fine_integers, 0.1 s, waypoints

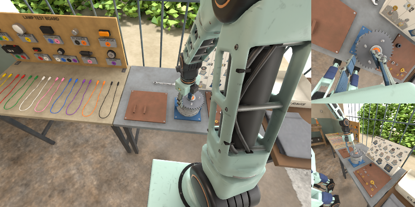R 432 31 133, 12 -12 -99, 70 -70 16, 59. Base. Camera -8 143 711, 57 6 -82, 11 -99 0
43159,3130,13301,27626,11397,959,5858,0,0,0

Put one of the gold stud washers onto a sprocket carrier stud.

42992,3262,15199,27562,11393,1082,5856,-4,13,1
